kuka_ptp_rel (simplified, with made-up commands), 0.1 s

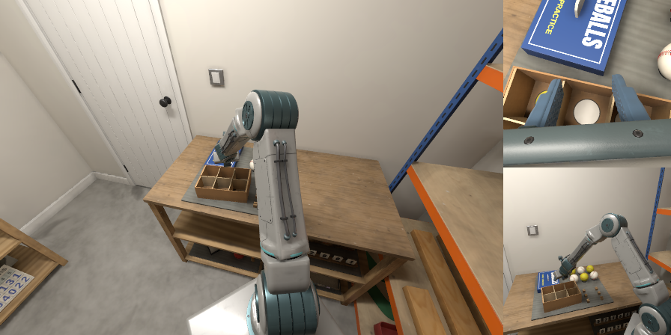R joints 23 37 20 107 -107 16 -72, 689 -114 154, 63 -20 -75, -31 -95 0, 52. Torso joints 519. Base. Head -28 42. Camera -3 112 757, 66 -34 -67, -47 -89 0

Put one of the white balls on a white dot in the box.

PTP_REL {A1 5.68, A2 1.83, A3 2.99, A4 -0.83, A5 -7.49, A6 -2.64, A7 0.44}
GRIP(80.8)
